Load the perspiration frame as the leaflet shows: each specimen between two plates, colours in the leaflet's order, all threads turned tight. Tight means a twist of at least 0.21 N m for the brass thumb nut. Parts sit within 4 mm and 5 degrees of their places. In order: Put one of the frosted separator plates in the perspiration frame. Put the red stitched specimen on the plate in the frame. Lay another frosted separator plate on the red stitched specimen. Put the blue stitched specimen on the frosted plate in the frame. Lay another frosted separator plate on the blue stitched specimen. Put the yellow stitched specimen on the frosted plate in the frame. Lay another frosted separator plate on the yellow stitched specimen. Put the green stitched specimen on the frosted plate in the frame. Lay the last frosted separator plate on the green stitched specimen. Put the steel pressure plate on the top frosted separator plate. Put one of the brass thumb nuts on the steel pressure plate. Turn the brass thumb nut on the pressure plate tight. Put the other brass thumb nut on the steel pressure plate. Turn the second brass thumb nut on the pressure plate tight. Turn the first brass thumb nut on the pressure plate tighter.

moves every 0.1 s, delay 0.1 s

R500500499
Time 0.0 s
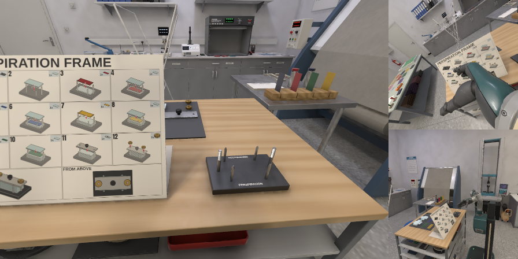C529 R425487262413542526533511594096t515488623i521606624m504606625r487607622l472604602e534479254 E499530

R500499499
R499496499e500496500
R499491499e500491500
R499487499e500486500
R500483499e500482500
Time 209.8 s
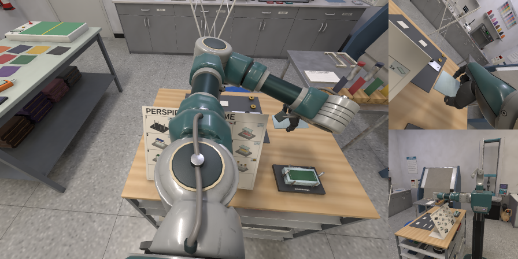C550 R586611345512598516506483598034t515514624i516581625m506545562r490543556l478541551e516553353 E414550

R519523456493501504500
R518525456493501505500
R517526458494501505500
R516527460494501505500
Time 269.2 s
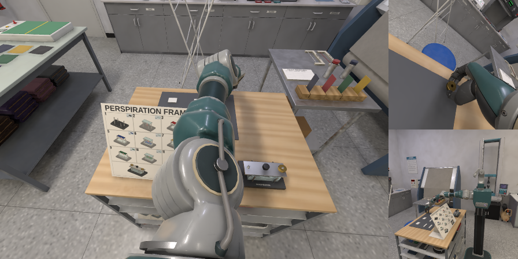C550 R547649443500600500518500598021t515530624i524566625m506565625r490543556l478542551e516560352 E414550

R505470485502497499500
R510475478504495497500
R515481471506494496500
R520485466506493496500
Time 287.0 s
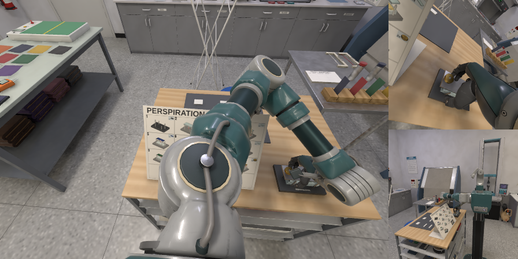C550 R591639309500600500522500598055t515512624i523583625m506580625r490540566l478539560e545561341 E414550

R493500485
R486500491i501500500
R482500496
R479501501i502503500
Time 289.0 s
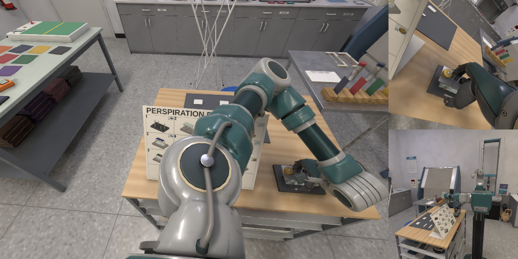C550 R591639306500600500522500598054t515512624i523581625m507582626r490540566l478539560e546561340 E414550

R482500496i501498500
R479501501i502500500
R478501505i502504500
R479502508i503507500
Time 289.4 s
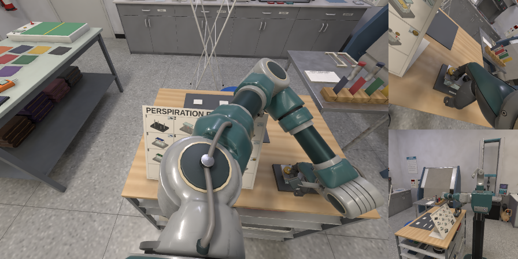C550 R585638304501600500523500597050t515512624i522574625m505580625r490540566l478539560e543561343 E414550

R480502511i502508500
R484503516i502506500m502509501
R492504519i500502500m502514502
R503504517m502518504
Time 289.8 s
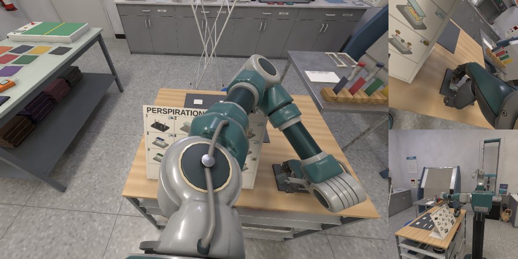C550 R579638308501600501523499597048t515512624i525582625m506569622r490540566l478539560e538560347 E414550

R514503512m501521505
R521503506m501523505
R522501501t500504500i500497500m498501501
R512499502t500506500i500495500m499502499
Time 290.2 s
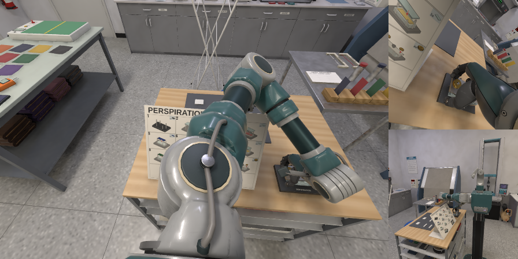C550 R584639312501600500521500598058t515512624i524582625m508589626r490540566l478539560e539560345 E414550

R504498507i499499500m498501499
R500499510t499504500i499500500m499504499
R500501510500497500500t499503500
R501501506499481500500t500506499i500495500m500495499r500500499l500500499
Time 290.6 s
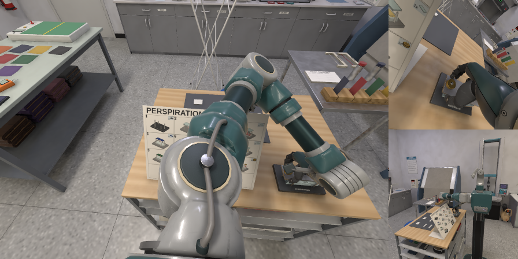C550 R587639315500600500521500598053t515518624i524581625m506590625r490540566l478539560e538560346 E414550

R500500502499463500500t500499500i500498500m500498500r500501500l501500500
R500500498500454500500t500501500i500495500m500493500
R499500498500452500500i500496500m500490500r500500501
R498499499500452500500i500499500m500488500
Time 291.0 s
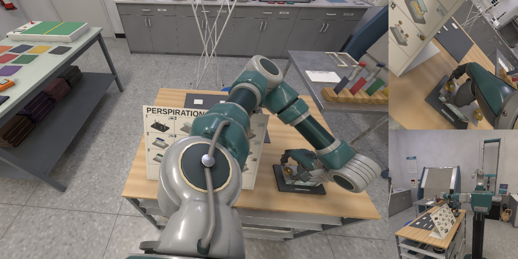C550 R587639316500600500478500598048t515520624i524578625m506587625r490540566l479539560e542561343 E414550

R498499500499455500500t500502500i500499500m500499500
R499499499500471501500t501516497i499492499m500496499r500500498l500500498
Rt500499500i500498500m500498500r500500499l499500500
R499500498500499500500m500496500
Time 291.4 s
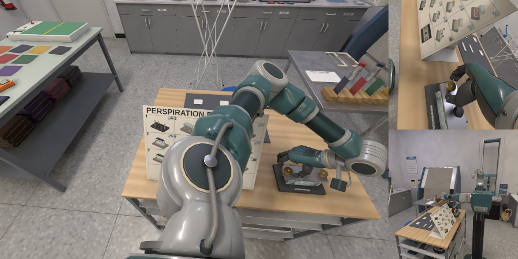C550 R587639316500600500427500568038t515524624i523574625m506579625r490540566l479539559e545563341 E414550

Ri501500501m500494501r500500501l500500501
Ri500492501m500490501
R499499500i500489500m500489500
Ri500488500m500488500
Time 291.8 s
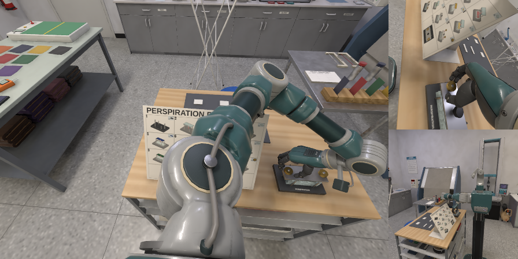C550 R587639316500600500426500567034t515520624i524569626m506569626r490540566l479539560e545563341 E414550

Rt500505500i500497499m500499499
Rt501516497i498493497m500496497r500500498l500500498
Rt502527493i497488495m499492495r500500497l501500497
Rt503530489i497484494m499488494r500500497
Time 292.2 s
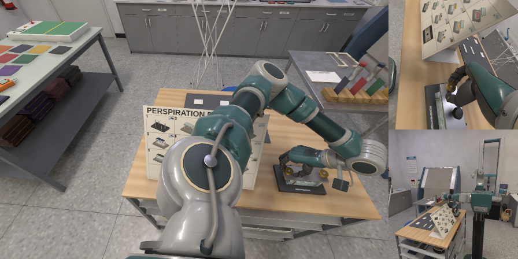C550 R587639316500600500426500568023t515527623i524566625m506565624r490540565l479539559e545563341 E414550

Rt503526490m499488494r500500497l501501497
Rt504528489i498480493m500485494r500500497
Rl500500498
Rr500500497l500500498
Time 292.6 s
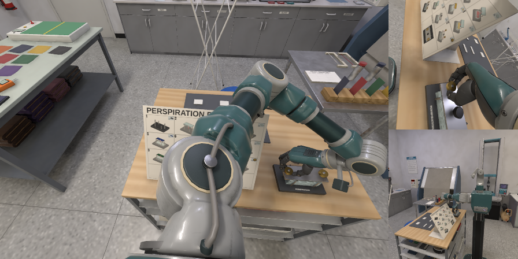C550 R587639316500600500426500568021t515529623i525565625m506564624r490540561l479540555e545563341 E414550

Rl500500498
hold
R499499499m499485494r500501498l500501498
R499499500500502500500
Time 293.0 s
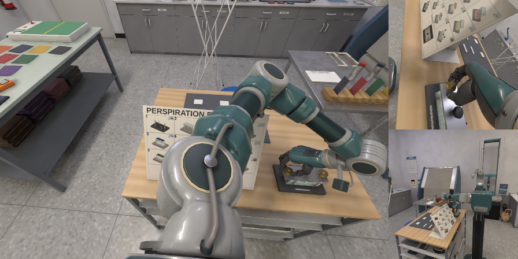C550 R587639316500600500426500568020t515529623i526564625m506564624r490540559l479540553e545563341 E414550

R499499500500509500500
R499499500500518500500r499501499l500501499
R499499500500523499500
R499499500501523499500
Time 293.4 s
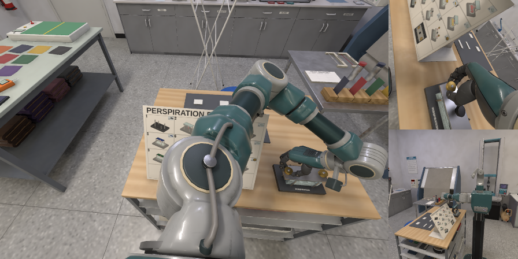C550 R587639317500600500443500582020t516529623i526564625m506563624r490541557l478542551e544562342 E414550

R499499500501522500500r500501499
R499499500500521500500
R499499500500521500500
R499499500501521500500
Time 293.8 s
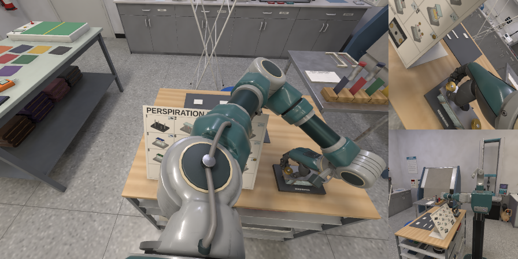C550 R587639317500600500471500596020t515528624i526563625m506562624r490542556l478542551e543561343 E414550

R500499500501520500500
R499499500500520499500
R499499500500520499500
R499499500500519500500
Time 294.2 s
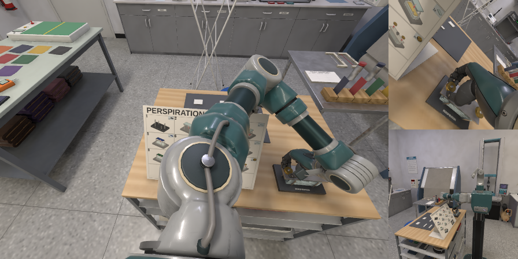C550 R587639317500600500500500600020t515527624i525563625m505562624r490542556l478542551e540560345 E414550

R499499500500512500500t503530488m500488494r500501499
hold
hold
R499499500501508500500
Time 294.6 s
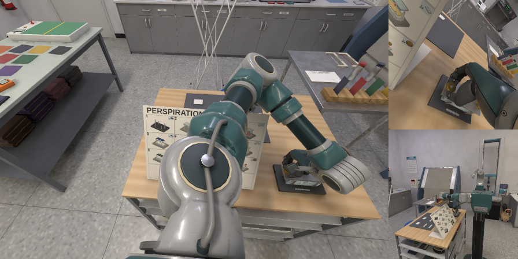C550 R587639317500600500511500599020t515527624i525563625m506562624r490543556l478542551e538560345 E414550

R499499500501515500500
R499499500500519499500
R499499501500519499500
R500499501500519500500
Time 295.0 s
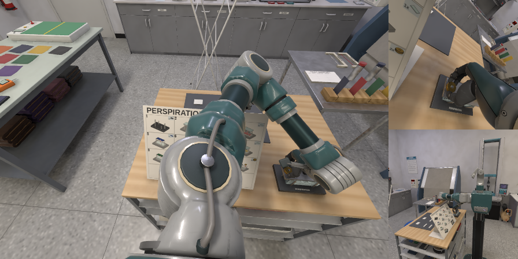C550 R587639317500600500532500595020t514527624i525562625m506562624r490543556l478542551e536559347 E414550

R500499500501519500500
R500499500501519499500
R499499501500518499500t506531488
R499499501500512500500
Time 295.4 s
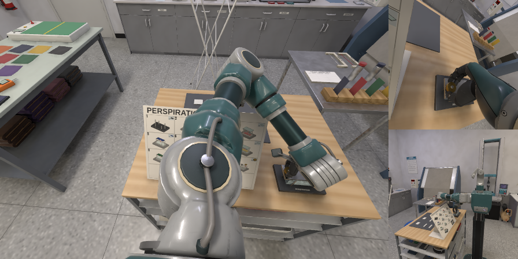C550 R587639316500600500559500581020t514527624i525562625m506562624r490543556l478542551e529558350 E414550

hold
hold
R500499501500506499500
R500499501500514499500
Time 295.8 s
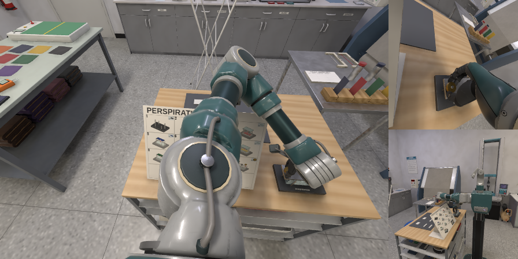C550 R587639317500600500563500578020t514527624i525562625m506562624r490543556l478542551e528558350 E414550

R499499501500517500500
R499499501501518500500
R500499501501518500500
R500499501500517499500
